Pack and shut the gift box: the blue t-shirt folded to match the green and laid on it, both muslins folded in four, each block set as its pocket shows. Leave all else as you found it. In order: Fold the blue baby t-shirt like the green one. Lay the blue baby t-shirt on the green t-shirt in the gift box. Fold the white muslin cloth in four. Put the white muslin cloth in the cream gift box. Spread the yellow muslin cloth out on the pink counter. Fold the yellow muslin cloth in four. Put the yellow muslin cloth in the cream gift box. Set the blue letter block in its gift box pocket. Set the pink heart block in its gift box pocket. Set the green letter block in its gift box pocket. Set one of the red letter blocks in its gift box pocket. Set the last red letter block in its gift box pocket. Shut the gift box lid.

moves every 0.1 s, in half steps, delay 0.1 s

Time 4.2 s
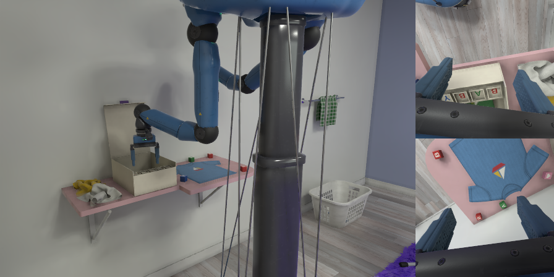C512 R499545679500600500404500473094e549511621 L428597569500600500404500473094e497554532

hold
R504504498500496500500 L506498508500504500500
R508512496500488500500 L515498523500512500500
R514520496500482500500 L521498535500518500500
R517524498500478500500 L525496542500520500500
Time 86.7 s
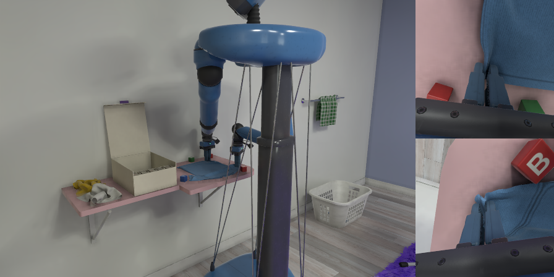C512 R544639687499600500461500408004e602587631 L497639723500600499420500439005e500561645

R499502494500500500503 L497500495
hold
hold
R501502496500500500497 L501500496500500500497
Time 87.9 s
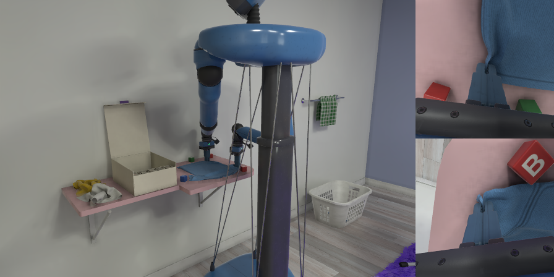C512 R543639686499600500461500408004e603587631 L497639722499600500420500439004e500562643

hold
hold
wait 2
R498494496503502500500 L500496497503500497500
R497484495506504502500 L499494494504500495500
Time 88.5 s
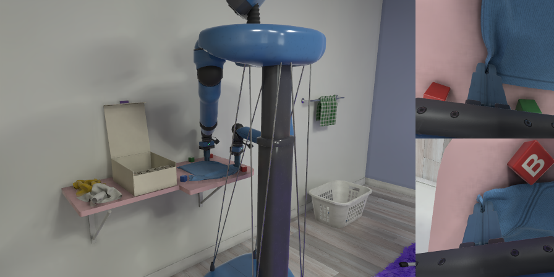C512 R543638686499600501461500408004e603587631 L496639722500600501420501439004e500562643

R495474493508506506500 L499490494505500494500
R492470494511506509500 L498488496506502492500
R491468492511506509500 L497488495506500492500
R492470491509508508500 L499488494506500492500
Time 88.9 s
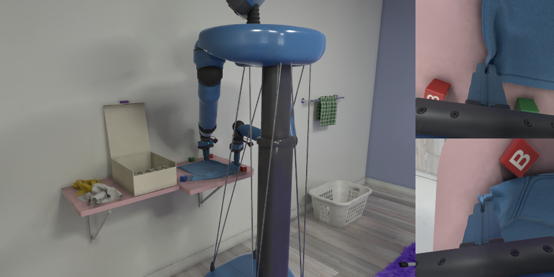C512 R541632685494600508457505410004e607586629 L496637722506600505421507440004e499566639

R490472490508508509500 L499488494505500491500
R488474490506508508500 L497490495505500491500
R486476489506512508500 L495490493506500492500
R483476486506514508500 L495492493506500492500
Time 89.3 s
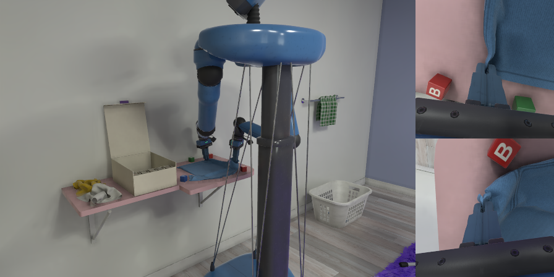C512 R539626683489598514450507414004e610585629 L495635721512599509421515440004e497569635

R480478481505516507500 L494490492505500494500
R478480479504516508500 L494492492505500494500
R477482481502518507500 L494492492506500492500
R475486480501518506500 L494492492506500492500
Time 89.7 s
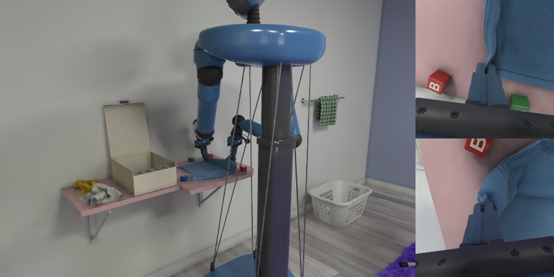C512 R534622679486597519439506421003e612585632 L493633720517598513422521441004e495571632

R475490480501518506500 L492496491505500494500
R477494478498518506500 L492496491505500494500
R475494477498520506500 L492496491506500492500
R474496478498520506500 L492496491506500492500
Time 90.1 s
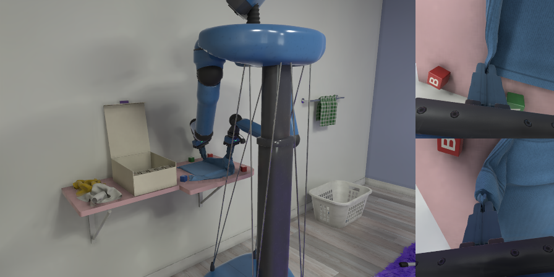C512 R528620675485597520428503431003e610586636 L491632718522596517423528442004e494574629

R474496478496520505500 L491496492506500492500
R474496478495520503500 L494496492505500494500
R474498478495520503500 L492498491505500494500
R475500477495520503500 L492500491506500492500
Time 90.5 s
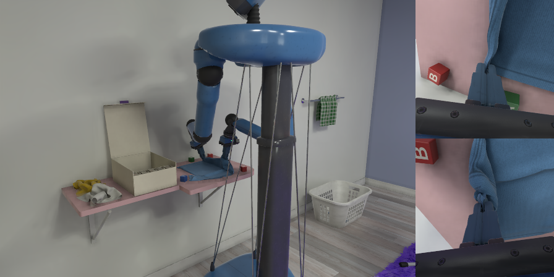C512 R522619671485597519418499442003e605587640 L489631717527594521425534443004e492575626

R477504478496518502500 L494500492506500492500
R477506481494518501500 L494500492505500494500
R477510481493518499500 L494502492504500493500
R477514481493518499500 L494504492506500492500
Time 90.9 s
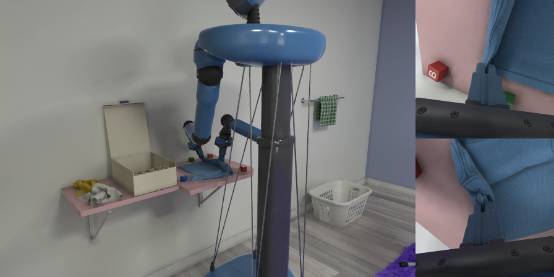C512 R517620667487598517411497455003e599588642 L488631716532592524427540445004e491576623

R478518482491516498500 L494504492506500492500
R483518483491514498500 L494504492506500492500
R486518486491512498500 L495504493505500494500
R487520487491510498500 L498506493505500494500
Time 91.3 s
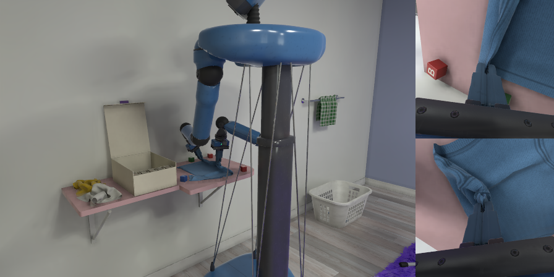C512 R512624663491599512406496465003e594589643 L486633714537588528429547447004e489578621

R490524490491508495500 L499506494506500492500
R492528491489508494500 L498508496508500491500
R491528492488508493500 L497508497506500492500
R492528494491506492500 L498508496506500492500
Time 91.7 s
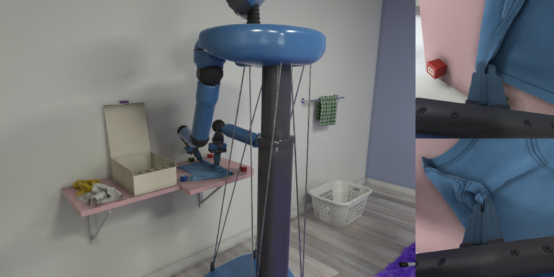C512 R510630662496600505404498471003e590589644 L485634714543585532432553449004e488578619

R495526493492504494500 L500508497505500494500
R497520495493504496500 L500506497504500495500
R498510496 L500502497
hold
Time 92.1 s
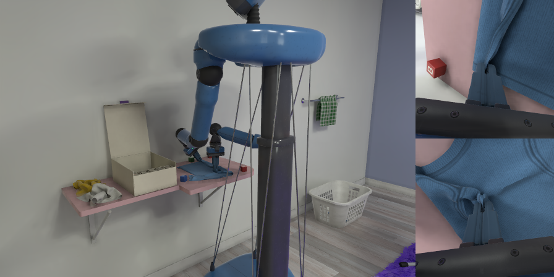C512 R509634661499600500403499474003e587589644 L485636714546582534435557451004e487579618

hold
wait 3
L503498497
L503496497
hold
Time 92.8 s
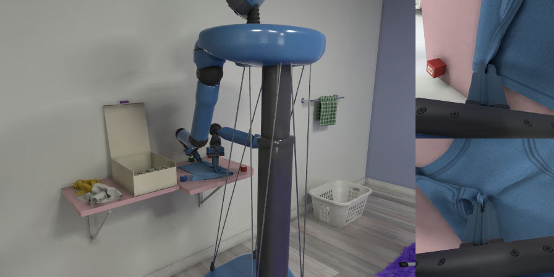C512 R509634661499600500404499474003e587589644 L485635714545582534434557451004e488579618

hold
hold
R500498497501500498510 L500498497501500498510
R498498496 L498498496500500500509
R497500495 L497496495500500500500
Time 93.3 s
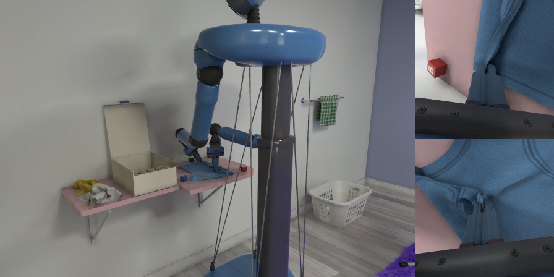C512 R508634660500600500404500474009e587589644 L485635713546582535435557451004e487579618

R497502495500500500510 L497494495500500500516
R497500495 L497494495
R497500495500502500507 L497494495500500500513
R495500493 L495494493
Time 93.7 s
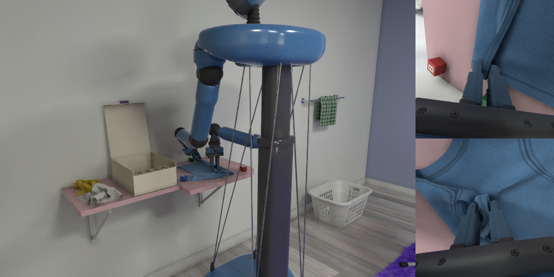C512 R507634660500600500403500474026e586589644 L484634713546582534435557450015e487579617

R495500493 L494494492500500500512
R495496493502498501500 L494492492
R495494493503498503500 L492490491497500503500
R494490495505500504500 L490490490496500505500
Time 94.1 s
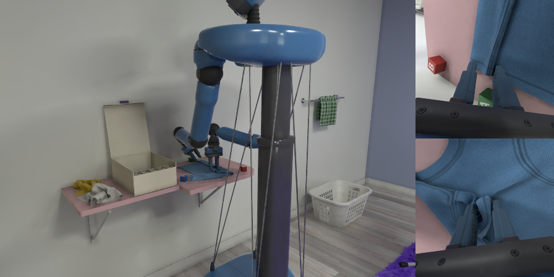C512 R506633658499600501404500474026e585589644 L482633711545583534434556450027e487579616

R495486496505502504504 L490488487495500506503
R495482496505500504500 L489486486494500508500
R497482497506498505500 L487486484495500509500
R499482504 L485486477494502511500
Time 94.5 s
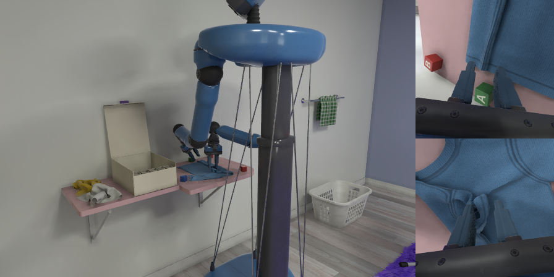C512 R505630658496600505404498473030e585589644 L479630708540586531431551448030e487580616

R501480511503498503500 L484484469494502513500
R500476518503494503500 L483482460496504515500
R501476524503492500500 L481480451495506516500
R500476528503492500500 L482478444495506519500
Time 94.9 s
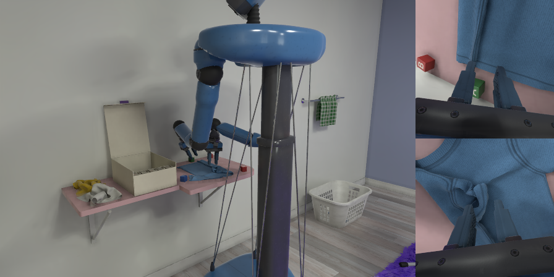C512 R505625662495600507405497470030e584589645 L475626700531591526425541448030e489582611

R497478532503490500500 L484480438494506521500
R493482531502490501500 L485484433494508521500
R489488530502490501500 L486486435495508519500
R484494529501492498500 L488490436495508516500
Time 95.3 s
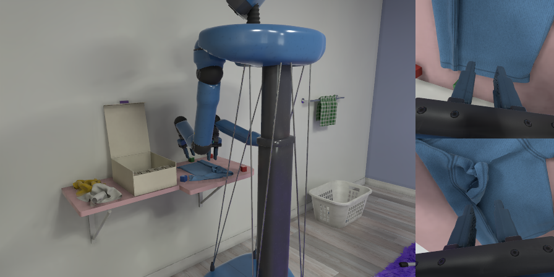C512 R503621669494599508407497463030e581589646 L471622686518596521417527451030e492585602

R477498528501492498500 L491494438493510515500
R472500528500492500500 L495498439494510513500
R466500532498492499500 L501500439495510512500
R464500535498492496500 L503504433495514512500
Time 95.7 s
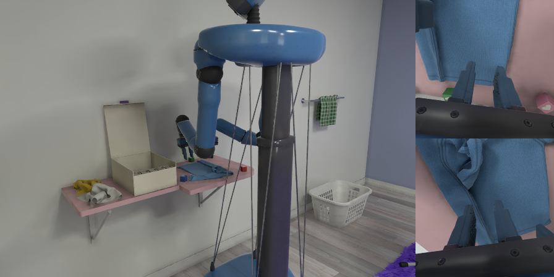C512 R497621676494600507410498457030e573588649 L470621673510598517411516456030e496588593

R462500534500492497500 L506506430493516512500
R461500532498492499500 L508506427494516511500
R459500531497492497500 L512506425494518511500
R459498528497492497500 L512508425494518511500
